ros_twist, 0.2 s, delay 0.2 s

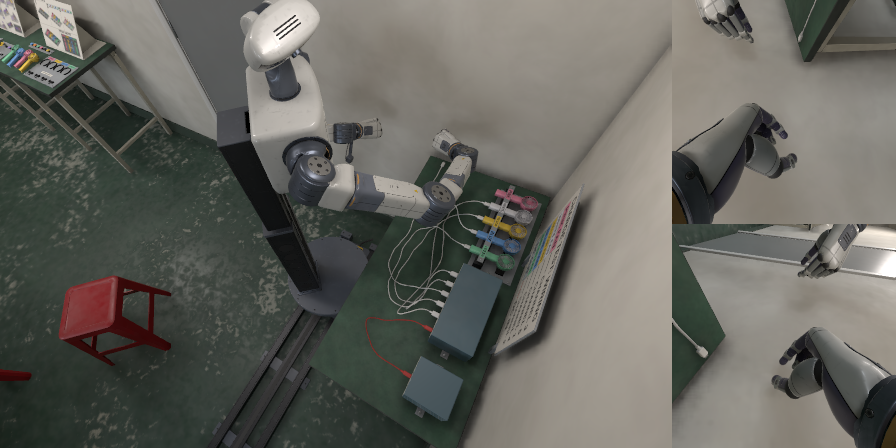R 594 136 162, 54 65 -54, -75 66 5, 9, tips 15 29 125, 15 64 126, 6 43 74, -10 40 66, -22 39 60. L 331 291 144, 17 74 -65, -97 23 0, 16, tips 16 -25 124, 15 -68 125, 7 -44 74, -10 -40 66, -22 -40 59. Base. Camera 107 -745 1214, 0 51 -86, 98 -18 -11

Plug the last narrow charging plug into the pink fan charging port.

right_twist: {linear: {x: 0.000, y: 0.000, z: 0.000}, angular: {x: 0.00, y: 0.00, z: 0.00}}
right_gripper: {position: 0.009}
right_thumb: {thumb_x: 0.000, thumb_y: 0.000, thumb_z: 0.000}
right_index: {index_x: 0.000, index_y: 0.000, index_z: 0.000}
right_middle: {middle_x: 0.000, middle_y: 0.000, middle_z: 0.000}
right_ring: {ring_x: 0.000, ring_y: 0.000, ring_z: 0.000}
right_little: {little_x: 0.000, little_y: 0.000, little_z: 0.000}
left_twist: {linear: {x: 0.000, y: 0.000, z: 0.000}, angular: {x: 0.00, y: 0.00, z: 0.00}}
left_gripper: {position: 0.015}
left_thumb: {thumb_x: 0.000, thumb_y: 0.000, thumb_z: 0.000}
left_index: {index_x: 0.000, index_y: 0.000, index_z: 0.000}
left_middle: {middle_x: 0.000, middle_y: 0.000, middle_z: 0.000}
left_ring: {ring_x: 0.000, ring_y: 0.000, ring_z: 0.000}
left_little: {little_x: 0.000, little_y: 0.000, little_z: 0.000}
cmd_vel: {linear: {x: -0.003, y: 0.001}, angular: {z: -0.01}}
